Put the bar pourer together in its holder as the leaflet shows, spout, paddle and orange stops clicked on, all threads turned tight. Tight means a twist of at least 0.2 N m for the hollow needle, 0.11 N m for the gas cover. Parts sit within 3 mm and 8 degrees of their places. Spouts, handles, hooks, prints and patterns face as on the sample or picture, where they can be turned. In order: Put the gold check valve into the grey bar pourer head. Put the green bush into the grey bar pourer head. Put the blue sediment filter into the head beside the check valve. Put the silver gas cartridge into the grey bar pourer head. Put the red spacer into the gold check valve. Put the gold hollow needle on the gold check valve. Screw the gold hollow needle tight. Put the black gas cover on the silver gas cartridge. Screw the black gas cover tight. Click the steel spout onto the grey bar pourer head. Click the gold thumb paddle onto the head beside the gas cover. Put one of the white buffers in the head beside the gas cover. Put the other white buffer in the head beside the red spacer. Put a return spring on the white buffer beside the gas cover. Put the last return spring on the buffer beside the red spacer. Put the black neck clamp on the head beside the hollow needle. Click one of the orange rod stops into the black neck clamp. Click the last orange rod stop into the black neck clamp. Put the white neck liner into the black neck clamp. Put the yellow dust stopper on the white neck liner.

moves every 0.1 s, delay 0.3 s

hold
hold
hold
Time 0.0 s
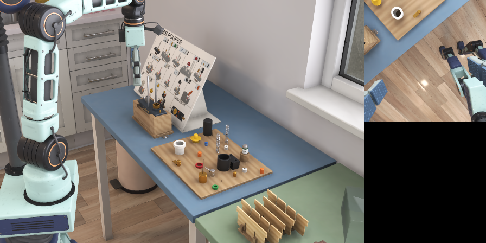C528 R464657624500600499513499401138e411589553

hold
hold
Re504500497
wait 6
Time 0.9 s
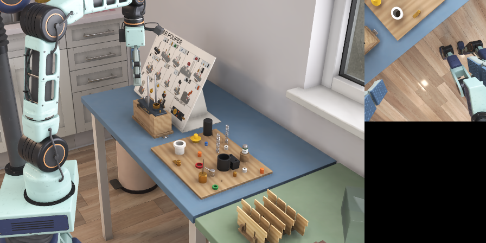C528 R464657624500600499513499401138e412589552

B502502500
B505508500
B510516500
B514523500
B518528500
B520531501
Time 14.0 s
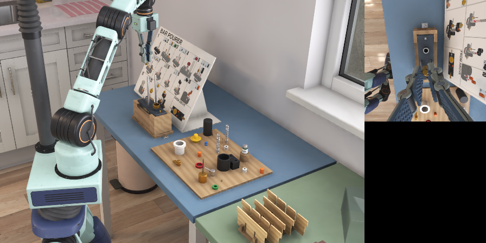C528 R465675714500600500573500569011e445612628

R500538502
R500543501
R500544500500499500500
R500540500
R500536500
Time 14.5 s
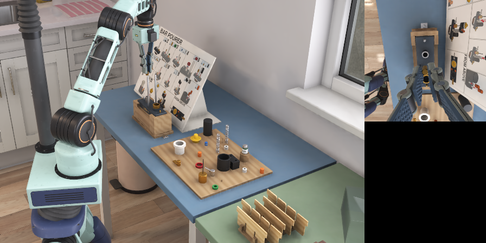C528 R466690715500600500573500569011e447613629

R500526500
R500518500
R500508500
hold
hold
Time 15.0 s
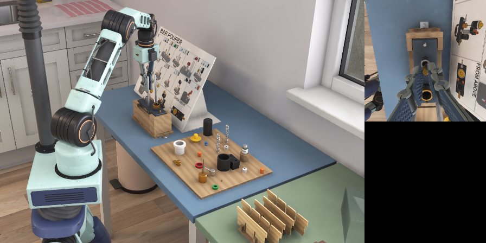C528 R466709715500600500572500569011e449616631

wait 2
R500501500
R500503501
R500505501
R500505501
R500505500
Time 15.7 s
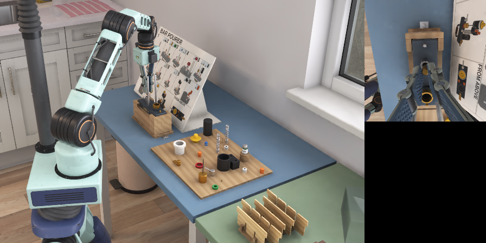C528 R466710715500600500572500569011e449616632

R500505500
R500505500
R500505500
R500505499
R500505499
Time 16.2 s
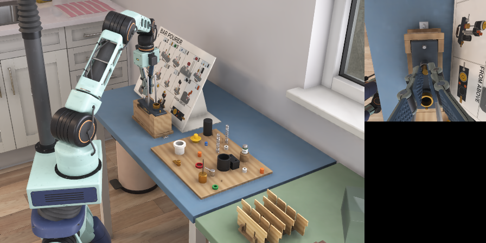C528 R466713715500600500572500569011e449617632

R500503500
hold
hold
R500500500
hold
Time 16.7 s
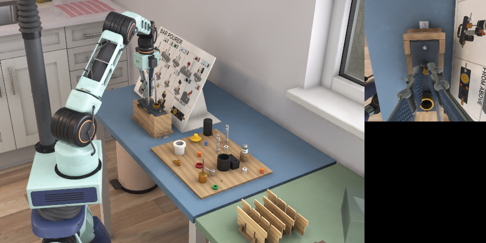C528 R466715715500600500572500569011e450618633

R500500500500500500510
R500500500500500500505
hold
hold
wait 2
R500492500
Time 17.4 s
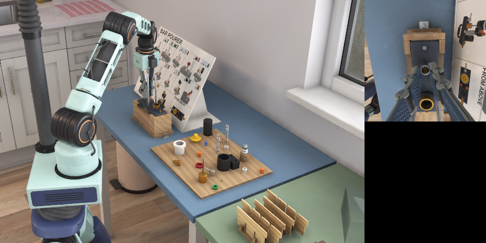C528 R466715715500600500572500569016e450618633

R500482500
R500470500
R500461499
R500453500
R500450499
R501454497
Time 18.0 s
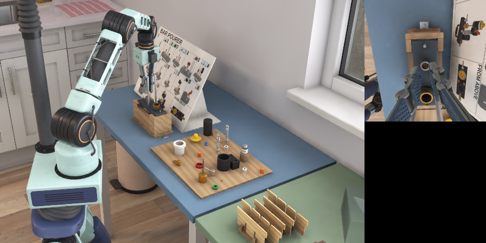C528 R466705715500600500572500569016e448615630

R503461494
R507474486500501500500
R512486478500502500513
R517499468
R520508462499502500500
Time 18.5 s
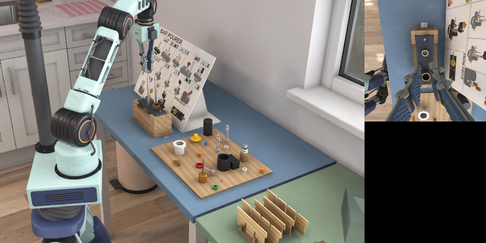C528 R466683714500600500572500569016e447612628

R522513457499502500500e496481470
R523514456500502500500
R523515455500502500500
R523515455499502500500
R523515456499502500500
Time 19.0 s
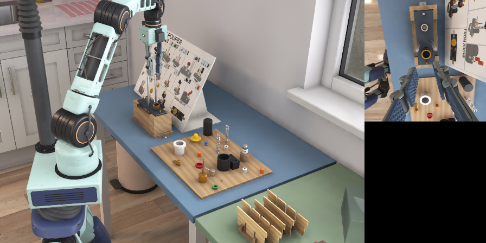C528 R476682696500600500574500567029e446602613

R523514456499502500500
R523514456499502500500
R523514456500503500500
R523515455
R523515455499502500500
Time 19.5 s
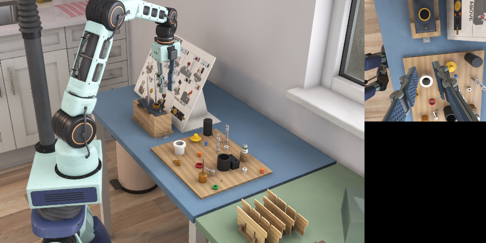C528 R490691669500600500577500564029e444595597

R523514456499502500500
R523514456499502499500
R523514456499502499500
R523514456500502500500
R524514456500503500500
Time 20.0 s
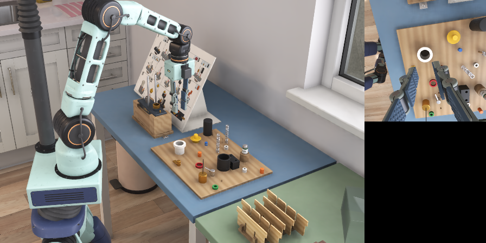C528 R503699645499600500580500560029e444593589

R523515455
R523515456499502500500
R523514456499502500500
R523514456499502499500
R523514456500503499500
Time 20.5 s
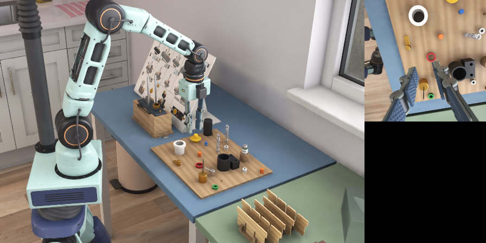C528 R514706623500600501582500557029e447593585

R522517458
R520520462499502500500
R515527472
R511533481500501499500
R506536490
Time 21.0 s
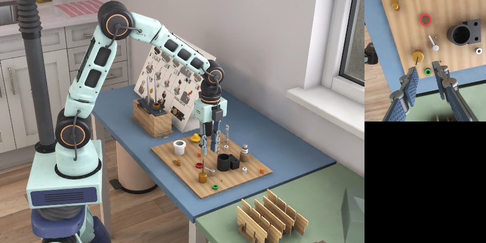C528 R528716597499600501584500554029e458597579

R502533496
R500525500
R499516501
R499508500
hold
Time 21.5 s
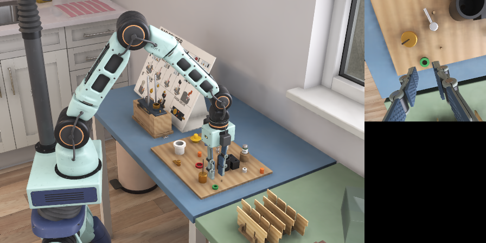C528 R532732589500600501585500553029e468602578

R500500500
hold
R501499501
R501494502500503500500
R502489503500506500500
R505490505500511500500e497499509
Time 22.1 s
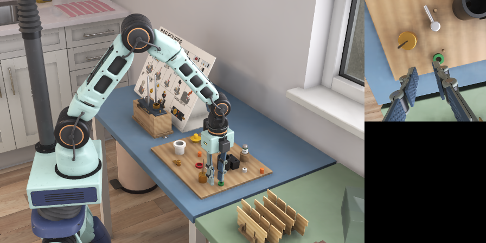C528 R531737590500600500585500553029e470604578

R507494506500515500500
R507498508500516501500
R507500508500517500500
R506503508500516500500
R506506506500514500500
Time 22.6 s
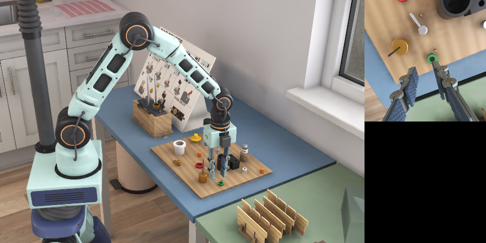C528 R534733592500600500593500536029e468603581

R504509503500508500500
R501510501500503500500
R500506500
R500502500
hold
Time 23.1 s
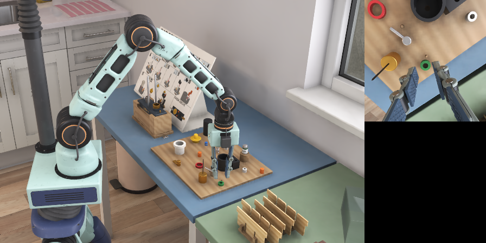C528 R537736595500600500599500513029e472606585

hold
R500506500
R501512500
R501514500
R500512500
R499507500
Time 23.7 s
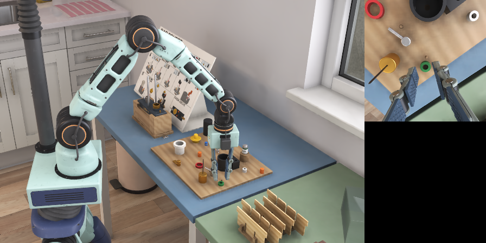C528 R537738595500600500599500514029e473607585

R500503500
hold
hold
R500500500500500500486
hold
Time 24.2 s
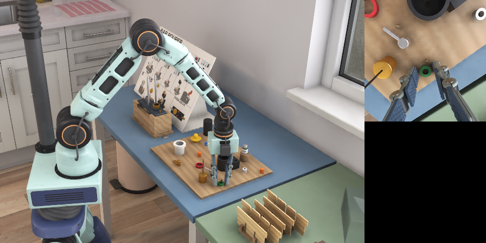C528 R537743595500600500599500514029e476609585

hold
hold
hold
R500500500500500500494
hold
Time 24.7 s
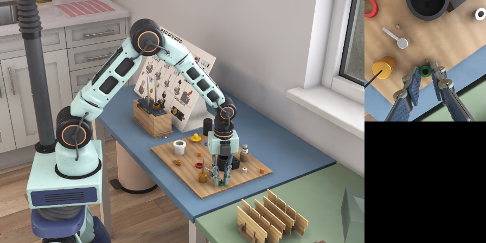C528 R537743595500600500599500514020e476609585

hold
R500492500
R500481500
R499468500
R499460500
R498456503
R496458507500499500500
R490467516500498501500
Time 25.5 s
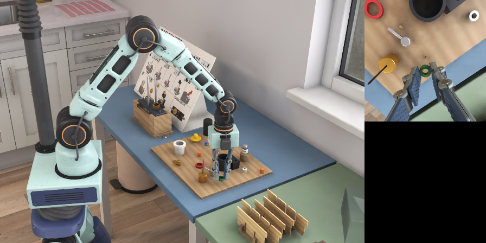C528 R537733595500600500599500513020e469604584

R484476526500497501500
R479486536500496500500
R475493543500495500500
R474496546500494500500
R473497546500494501500
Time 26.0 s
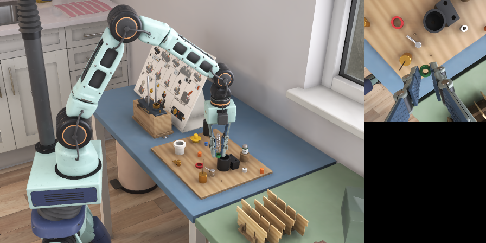C528 R532715602500600500599500516020e459598584

R473496546500495501500
R474496545500495500500
R474496546501495500500
R473496546501495501500
R473495546501494501500
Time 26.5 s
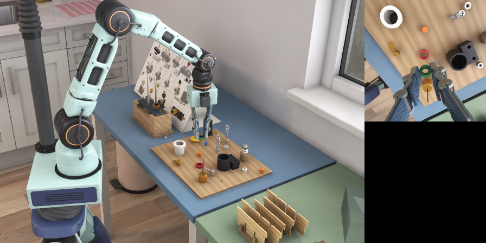C528 R518712626500600499597500526020e452596590

R473496545500494500500e494502517
R473496546500495500500e494503519
R473496546501495500500
R473496546501495501500
R474495545501495500500
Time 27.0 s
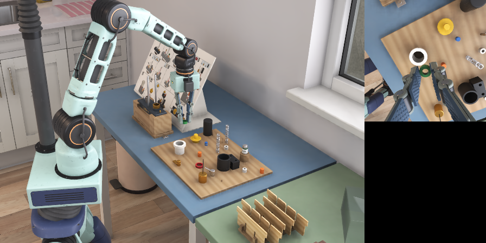C528 R503710652500600499593500536020e449596597

R473495546500495500500
R473496546500495500500
R474497545501494500500
R475499542501495500500
R480506534501496501500
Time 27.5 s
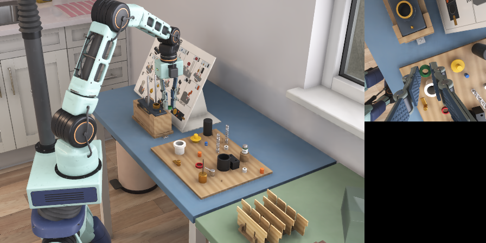C528 R488707677500600499589500545020e447600608

R486513525501497501500
R493515514
R497514505
R499508500
hold
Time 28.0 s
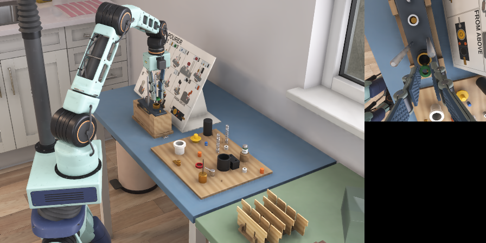C528 R476710698500600500585500552020e448607621

hold
hold
R501501500
R501502500
R500504500
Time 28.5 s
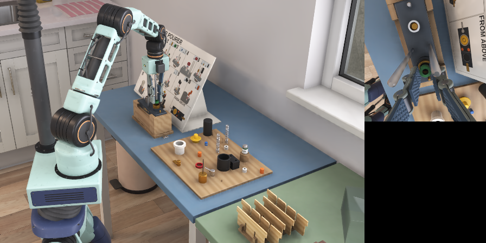C528 R476713698500600500585500552020e448608622

R500504500
R500504500
R500504500
R500504500
R500503500
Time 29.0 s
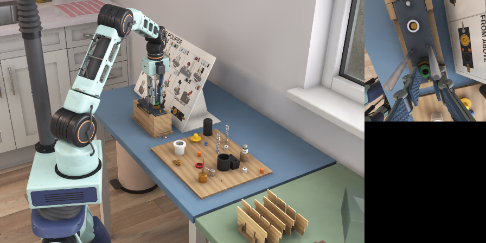C528 R476715698500600500585500552020e449608622

hold
hold
hold
R500500500500500500510
R500500500500500500506
hold
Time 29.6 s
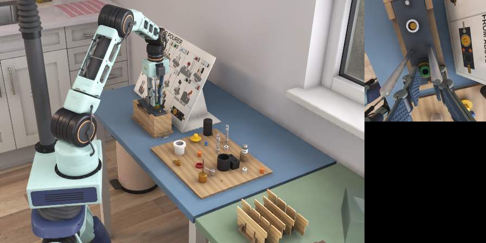C528 R476716698500600500585500552020e449609623

hold
hold
hold
R500492500
R502485499
R508483494500499500500
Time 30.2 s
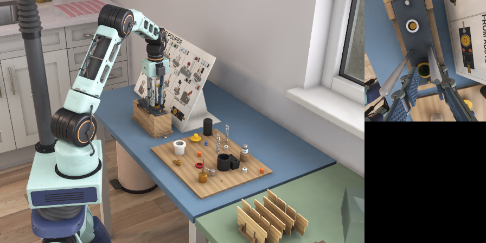C528 R476716698500600500585500552026e449609623

R515488489499498500494
R525498483500498500500
R533507477500497500500
R539513472500497500500
R541515471500496499500
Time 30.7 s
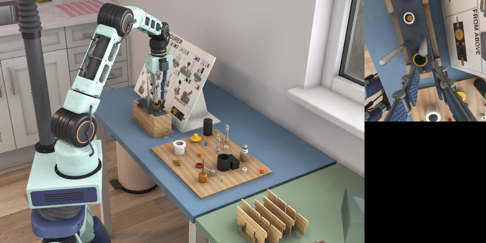C528 R480710695500600500584500554021e449607620

R541515471500496499500
R541515470500497500500
R541516470500497500500
R541516471500496499500
R540516472500496499500
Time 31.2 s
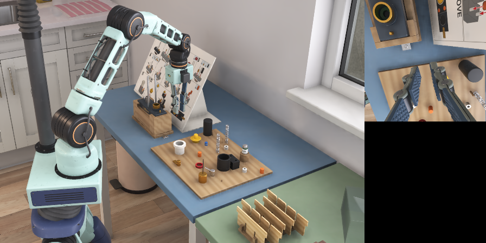C528 R502717680500600500580500559020e458607614

R538518473500497500500e519512496
R530523479500498500500e517513499
R520525487500498499500
R509522494
R502515498
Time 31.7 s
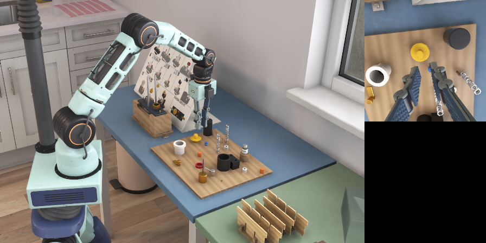C528 R523726665499600500577500564020e469612609

R500508500
hold
hold
hold
R500504499
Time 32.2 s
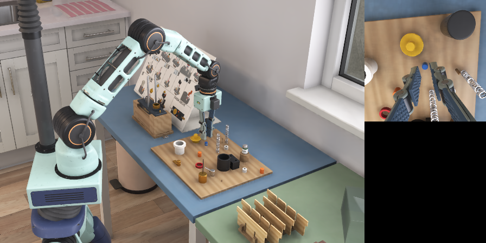C528 R527735662500600500576500565020e474617610

R500508499
R500512499
R500513500
R500511500
R500507500
R500504500
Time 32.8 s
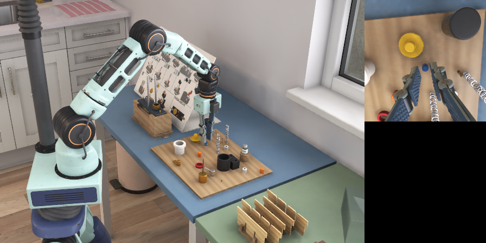C528 R527740662500600500576500565020e475619611

R500502500
hold
R500500500500500500488
hold
hold
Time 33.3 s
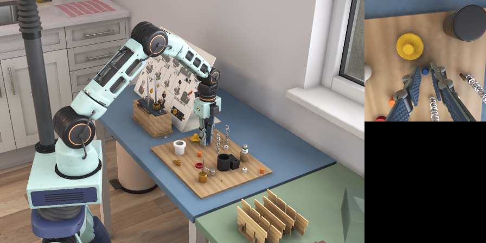C528 R527742662500600500576500565020e476620611

hold
hold
R500500500500500500497
R500500500500500500497
R500500500500500500504
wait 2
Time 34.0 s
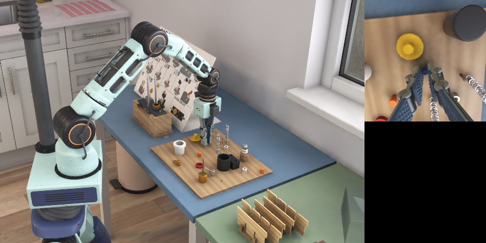C528 R527742662500600500576500565011e476620611

hold
R500492500
R500482500
R499469500
R497460502
R491456507
R484458514
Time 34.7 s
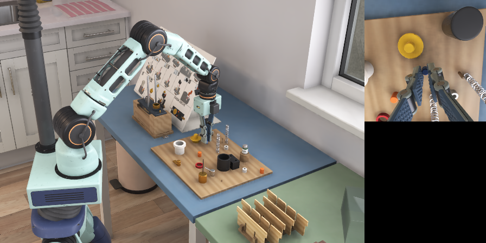C528 R527738662500600500576500565011e475618610

R476463521499499501500
R471469526
R469471528
R467471529500499500500
R466471529
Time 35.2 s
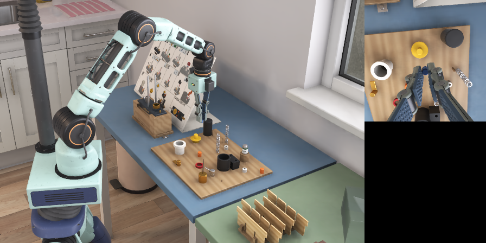C528 R520716668500600500575500566011e466609608

R467472529
R467472529500499501500
R467473528
R467472529500499500500
R467472529500499500500
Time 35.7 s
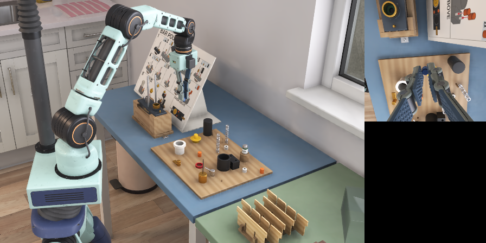C528 R501699685500600500575500567011e455605613

R467472529500499501500
R467472529500499501500
R468472529
R469474527500499500500
R473482524
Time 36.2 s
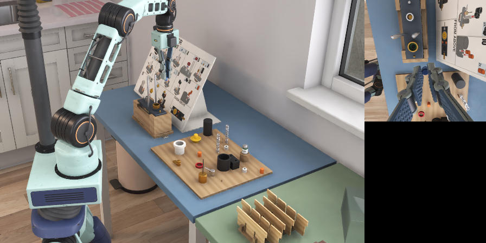C528 R482683701500600500573500568011e449607620

R477492520
R484507515
R490521509
R496534505
R499544502501499500500
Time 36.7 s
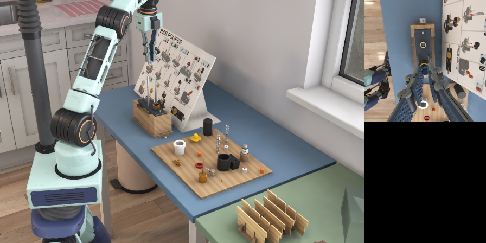C528 R468673713500600499573500569011e445612628

R500549500
R500549500
R500543500
R500536500e500505506
R500526500
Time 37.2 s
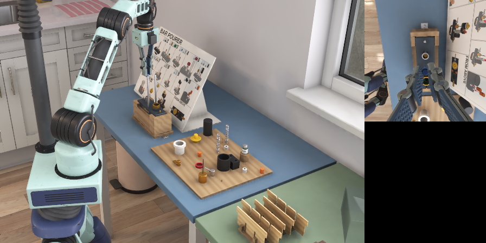C528 R465695715500600500572500569011e446614631

R500517500
R501508499
R501502500
R500499500
hold
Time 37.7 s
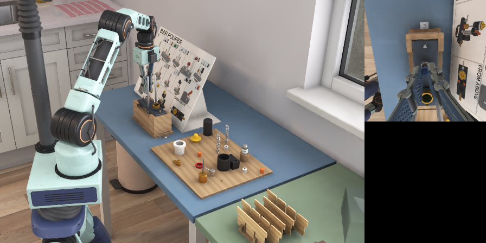C528 R465710715500600500572500569011e447616633

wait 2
R500501500
R500503500
R500505500
R500505500
R500505500
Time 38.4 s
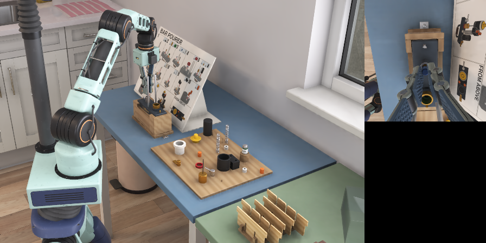C528 R466711715500600500572500569011e447616633

R500505500
R500505500
R500505500
R500504500
hold
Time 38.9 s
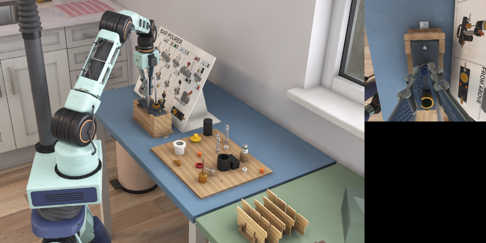C528 R466714715500600500572500569011e447617633

hold
hold
R500500500500500500510
R500500500500500500506
hold
hold
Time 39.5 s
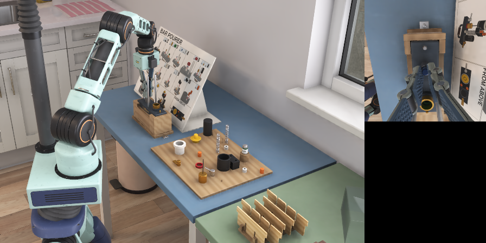C528 R466715715500600500572500569011e447617633

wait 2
R500491500
R500481500
R500469500
R500459500
R500452500
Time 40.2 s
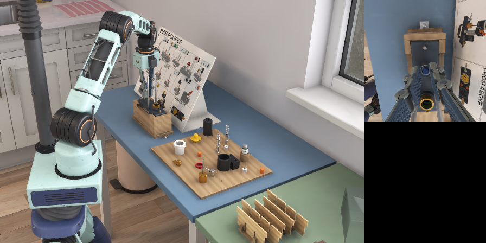C528 R466714715500600500572500569017e447617633

R501449499
R503453497
R506461494
R514475488500501500500
R522489482500502500513
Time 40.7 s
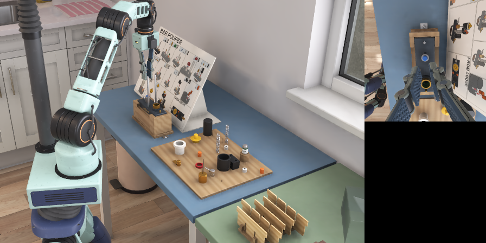C528 R466689715500600500572500569017e445612629

R531503475499502501500
R536511471499502500500
R540515468500503500500
R539514467500503500500
R539515466500503500500
